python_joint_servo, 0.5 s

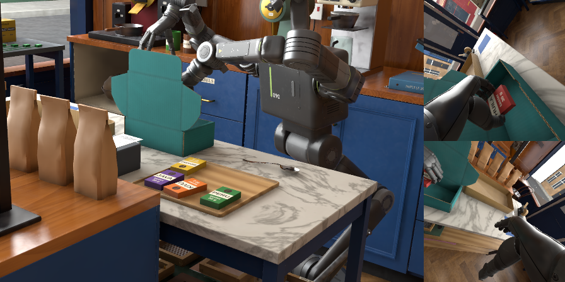R joints 43 93 10 121 96 -94 31, 363 -399 223, 0 0 -100, 100 0 0, 96, tips 15 -12 123, 21 106 124, 4 106 125, -13 107 122, -28 104 102. L joints 126 19 -108 100 93 -43 9, 503 -63 103, 26 9 -96, -31 95 0, 51, tips 15 -13 125, 21 -79 126, 4 -79 126, -13 -77 122, -27 -75 109. Torso joints 189. Base. Camera 1504 1506 603, -56 -77 -30, -81 58 5
right.servo_j([0.751, 1.622, 0.169, 2.104, 1.677, -1.649, 0.542])
right.gripper.move(0.096)
right.move_thumb(0.015, -0.012, 0.123)
right.move_index(0.021, 0.106, 0.124)
right.move_middle(0.004, 0.106, 0.125)
right.move_ring(-0.013, 0.107, 0.122)
right.move_little(-0.028, 0.104, 0.102)
left.servo_j([2.200, 0.325, -1.878, 1.749, 1.616, -0.748, 0.159])
left.gripper.move(0.051)
left.move_thumb(0.015, -0.013, 0.125)
left.move_index(0.021, -0.079, 0.126)
left.move_middle(0.004, -0.079, 0.126)
left.move_ring(-0.013, -0.077, 0.122)
left.move_little(-0.027, -0.075, 0.109)
torso.move(0.189)
base.move(0.000, 0.000, 0.000)

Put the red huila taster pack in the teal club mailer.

right.servo_j([0.755, 1.613, 0.168, 2.106, 1.671, -1.656, 0.543])
left.servo_j([2.074, 0.249, -1.978, 1.705, 1.405, -0.638, 0.294])
left.gripper.move(0.036)
left.move_thumb(0.015, -0.025, 0.123)
left.move_index(0.020, -0.071, 0.125)
left.move_middle(0.004, -0.075, 0.125)
left.move_ring(-0.012, -0.075, 0.122)
